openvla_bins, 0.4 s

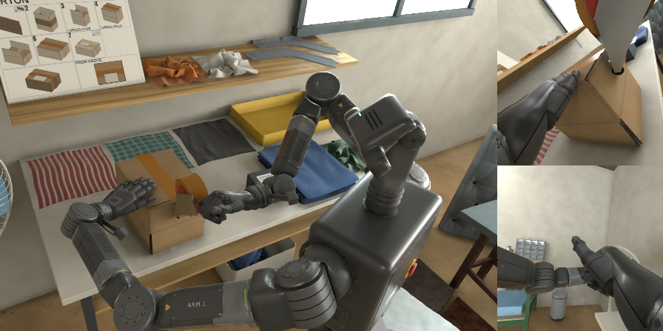R -91 152 954, -54 80 -27, -66 -60 -45, 0, tips 67 94 80, 22 41 72, 5 38 69, -11 37 70, -29 52 82. L -326 144 1210, 12 47 88, -42 82 -38, 30, tips 55 -104 74, 27 -145 95, 4 -154 102, -18 -146 96, -39 -123 85. Base. Camera 1805, 10 -80 -60

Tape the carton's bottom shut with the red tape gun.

127 133 132 128 128 128 0 128 128 128 128 128 128 128 128 128 128 128 128 128 128 128 128 128 128 128 128 128 82 129 129 128 128 128 128 128 128 128 128 128 128 128 128 128 128 128 128
